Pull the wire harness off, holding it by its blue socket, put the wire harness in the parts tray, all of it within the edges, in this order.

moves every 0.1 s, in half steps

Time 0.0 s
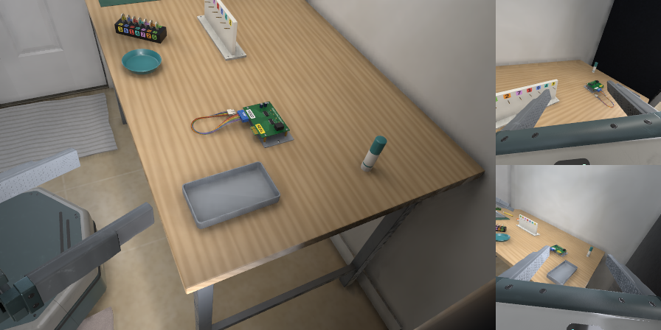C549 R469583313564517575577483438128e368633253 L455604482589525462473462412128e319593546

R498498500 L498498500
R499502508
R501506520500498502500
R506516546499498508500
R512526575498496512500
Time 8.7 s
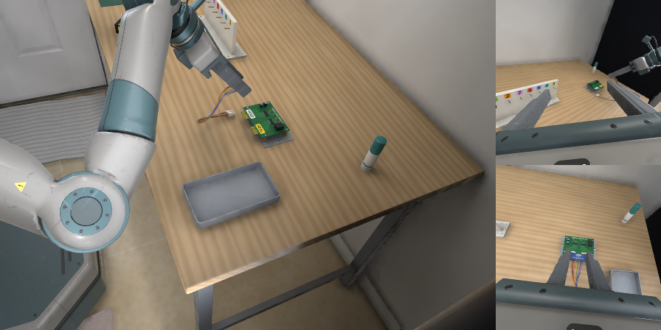C549 R507618408558577525540500408034e455607317 L455604483589525462473462412128e319592547

R519366447500506502500e540388466
R525374432500506502500
R531386417500508502500
R539404400498510502500e508422438
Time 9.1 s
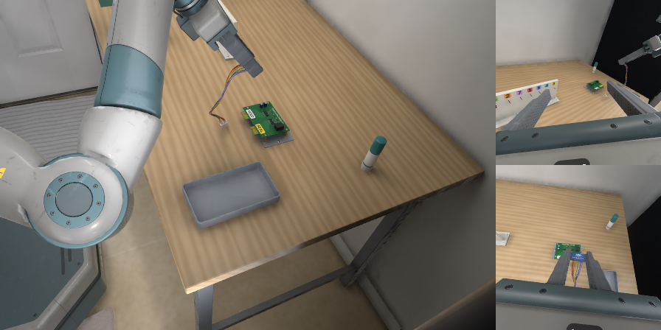C549 R511599398558578523537500407034e460591311 L455604483589525462473462412128e319592547

R543420387499514504500e502420429
R550440376499516504500e493432422
R549458372499518506500
R549474374499516504500
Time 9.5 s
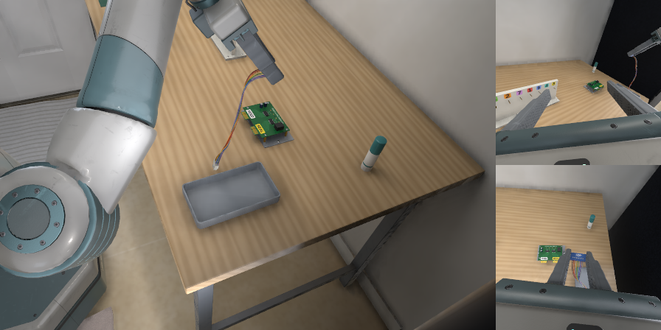C549 R519590379558580517528500404034e459580298 L455604483589525462473462412128e319592547

R545486385499514504500
R536492408498512502500
R523496434
R513498462
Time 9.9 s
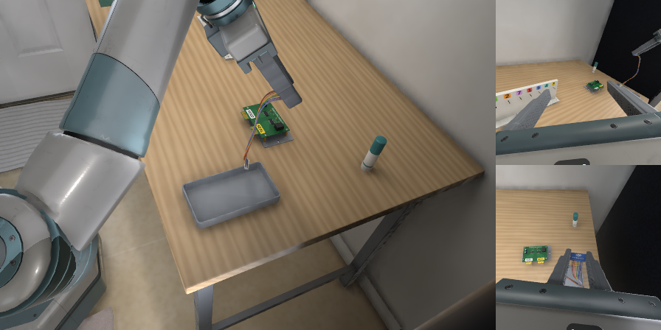C549 R525589365558581513523500403034e456578289 L455604482589525462473462412128e319592547

hold
L498498498
hold
hold
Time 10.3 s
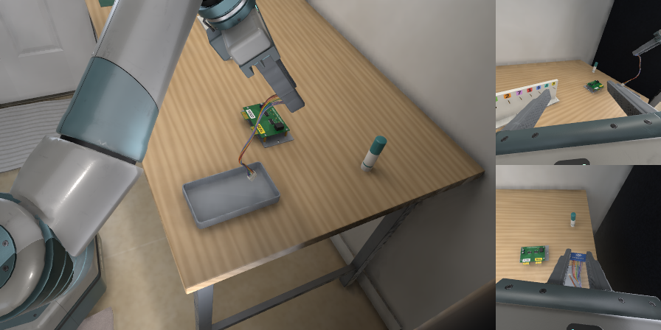C549 R525589363558581513522500403034e456578288 L455604482589525462473462412128e319592546

hold
hold
hold
hold
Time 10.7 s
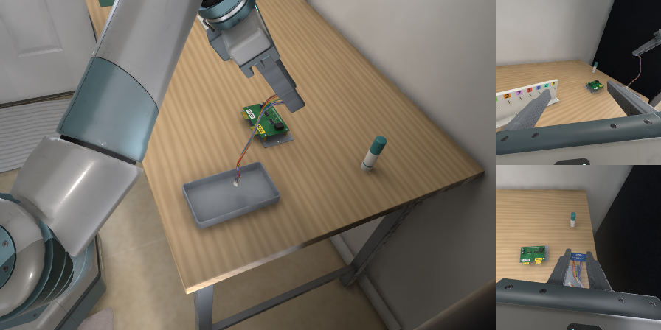C549 R525589363558581513522500403034e456578288 L455604482589525462473462412128e319592546

hold
hold
hold
hold
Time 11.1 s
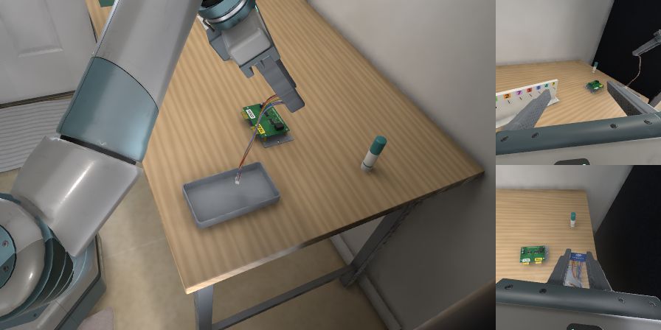C549 R525589363558581513522500403034e456578288 L455604482589525462473462412128e319592546

hold
hold
hold
hold
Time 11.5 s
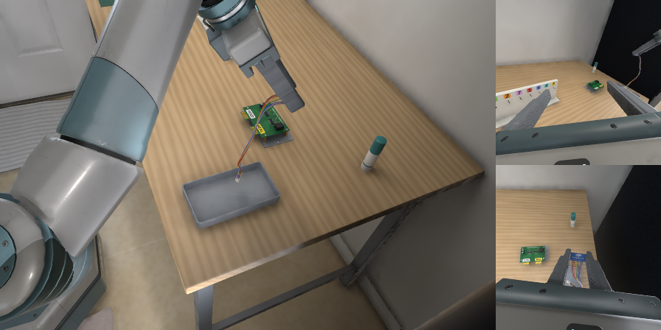C549 R525589363558581513522500403034e456578288 L455604482589525462473462412128e319592546

hold
hold
hold
hold
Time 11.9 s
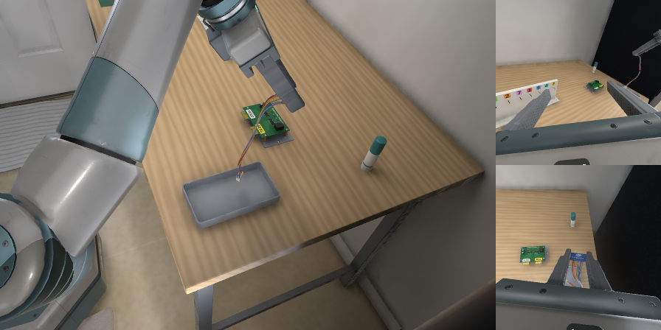C549 R525589363558581513522500403034e456578288 L455604482589525462473462412128e319592546

hold
hold
hold
hold
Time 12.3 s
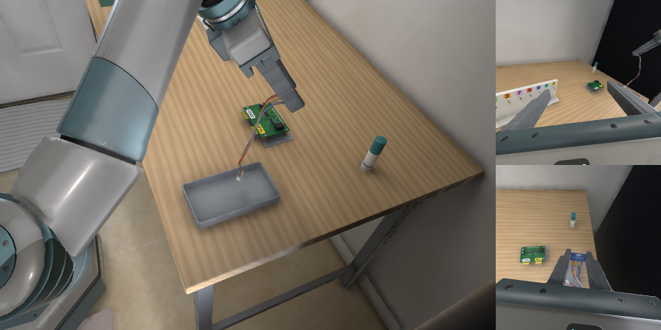C549 R525589363558581513522500403034e456578288 L455604482589525462473462412128e319592546

R500510500
R502524500
R502550500
R500572500
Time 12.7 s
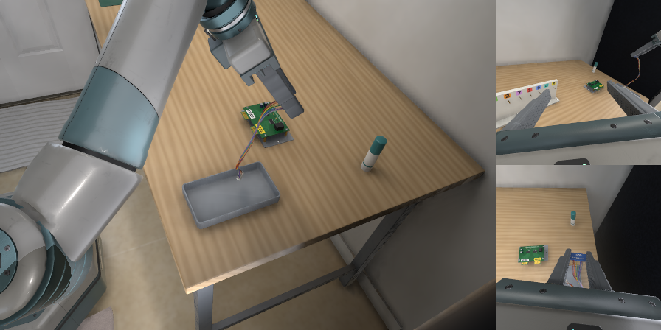C549 R526594363558581513522500403034e455579288 L455604482589525462473462412128e319592546

R490594499
R479606497
R471612498
R471616498
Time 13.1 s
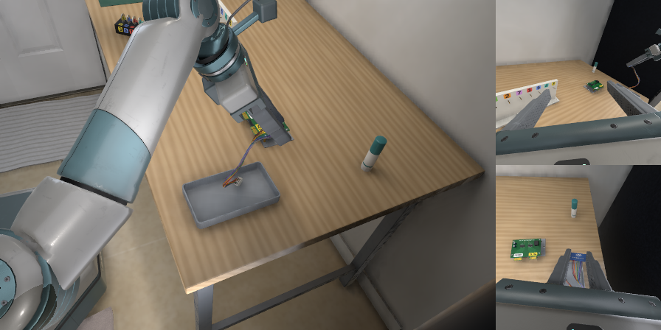C549 R523610363558581513522500402034e451587284 L455604482589525462473462412128e319592547

R474618500
R480620501
R484618504
R489616508
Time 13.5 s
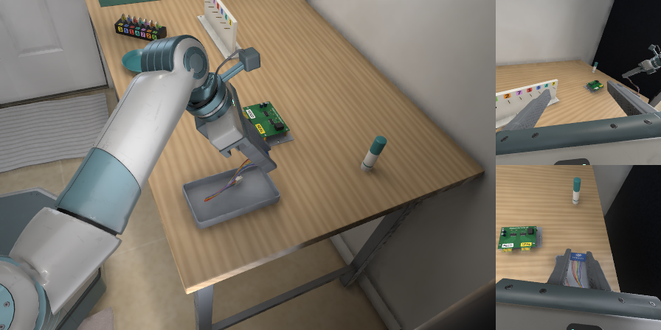C549 R521629364558581513522500403034e447596281 L455604482589525462473462412128e319592546

R491608507
R493594507
R494576503
R496562501
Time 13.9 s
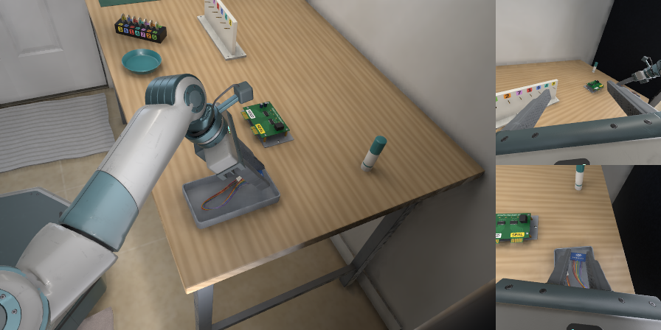C549 R520644365558581513522500403034e443603281 L455604482589525462473462412128e319592547

R498548500
R498538498
R498524498
hold
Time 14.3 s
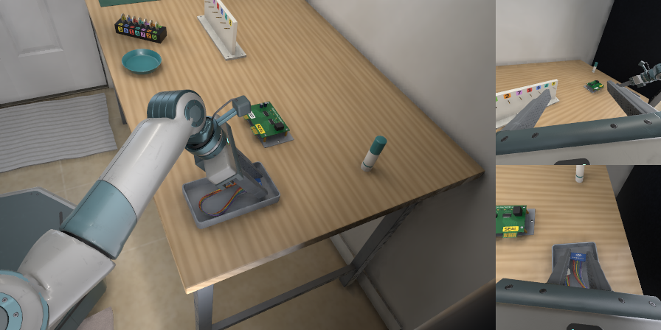C549 R520650365558581513522500403034e442607281 L455604482589525462473462412128e319592546

hold
hold
hold
hold
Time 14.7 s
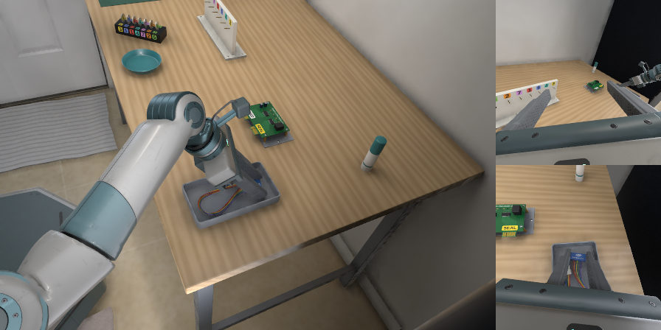C549 R520651365558581513522500403034e441607281 L455604482589525462473462412128e319592547

hold
R498496502
hold
hold
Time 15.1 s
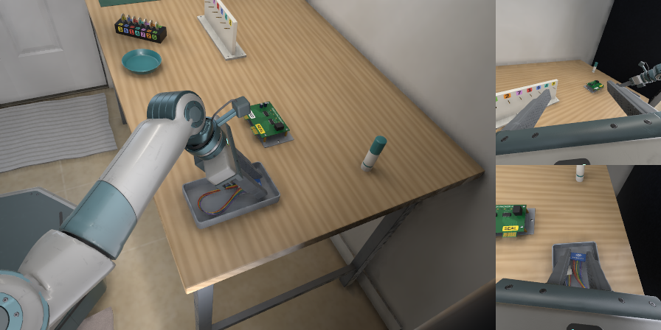C549 R520651365558581513522500403034e442607281 L455604482589525462473462412128e319592546

hold
hold
R500498498500500500510
hold
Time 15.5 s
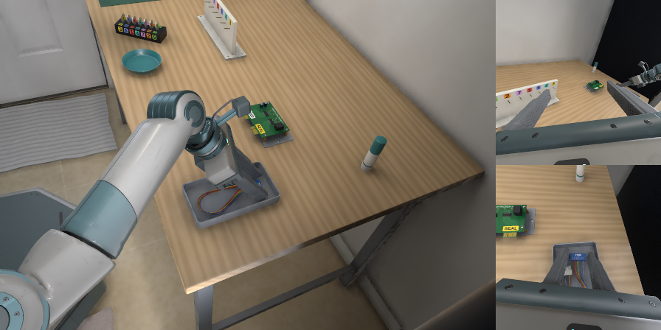C549 R520651365558581513522500403042e442607281 L455604482589525462473462412128e319592546

hold
hold
hold
R494490499
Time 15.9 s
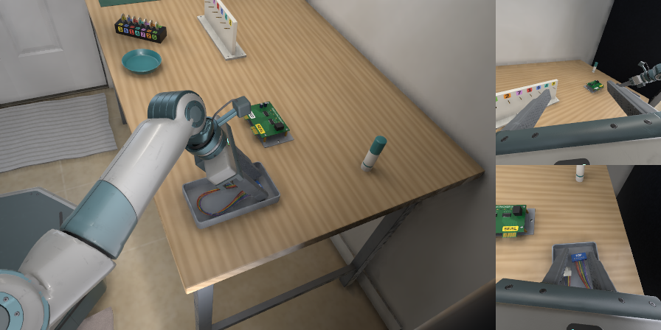C549 R520651365558581513522500403044e442607281 L455604482589525462473462412128e319592546

R490478497
R483458496e507478493
R475440493500500500522
R462422491
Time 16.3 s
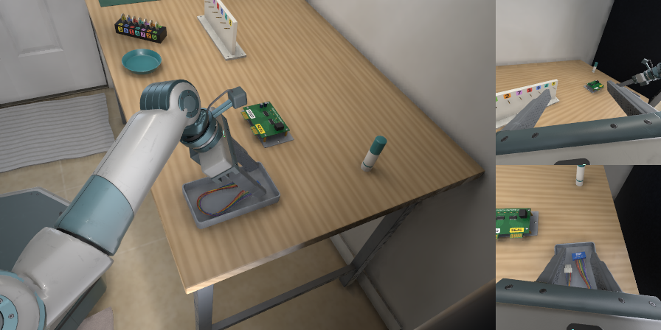C549 R517644365558581513522500403066e442604280 L455604482589525462473462412128e319592546

R452412486500500500540
R440402486
R429396482500500502525
R427394482
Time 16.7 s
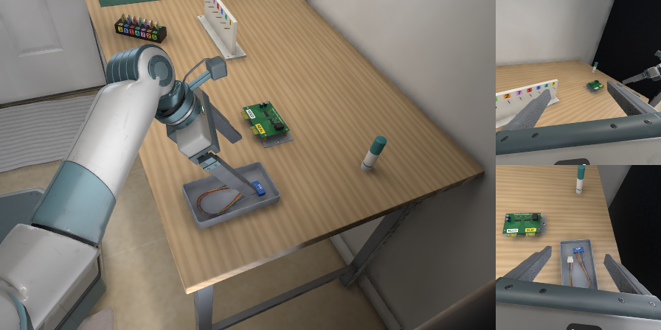C549 R508629363558580513522500403120e443598276 L455604482589525462473462412128e319592546

R427400482500500502509
R442418486
R456442490498500500500
R473464494
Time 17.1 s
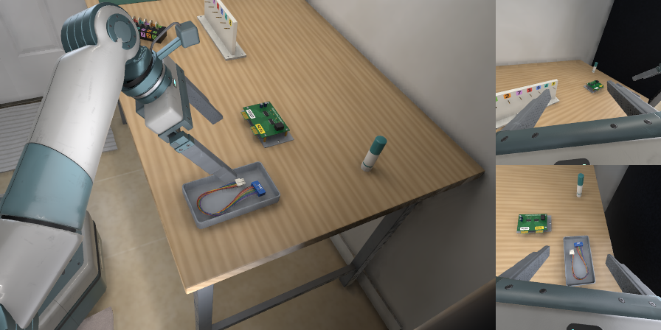C549 R499617361558580513522500403128e443593274 L455604482589525462473462412128e319592546

hold
hold
hold
hold
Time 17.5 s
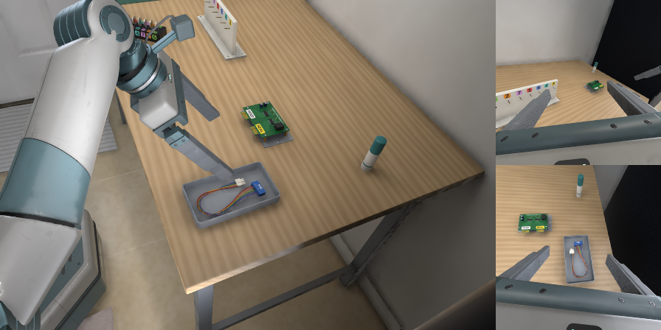C549 R498615360558581513522499403128e444592274 L455604482589525462473462412128e319592546

hold
hold
hold
hold
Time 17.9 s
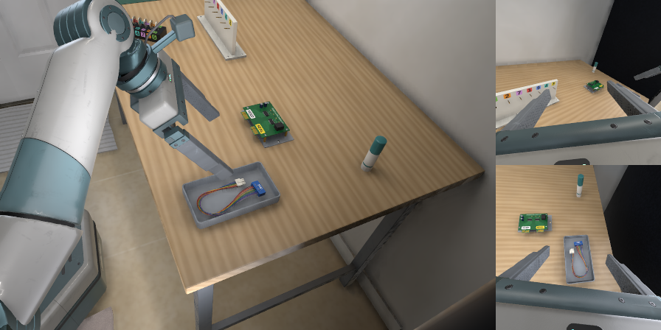C549 R498615360558581513522499403128e444592274 L455604482589525462473462412128e319592546

hold
hold
hold
hold
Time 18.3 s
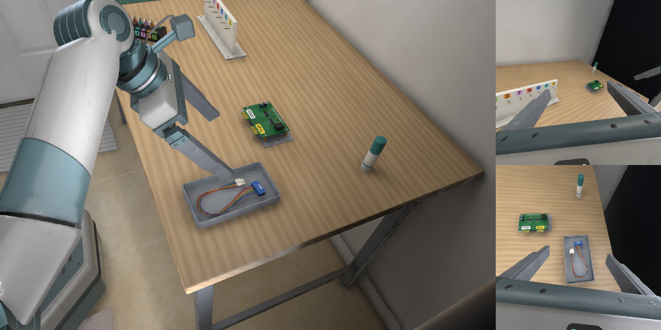C549 R498615360558581513522499403128e444592274 L455604482589525462473462412128e319592546

done
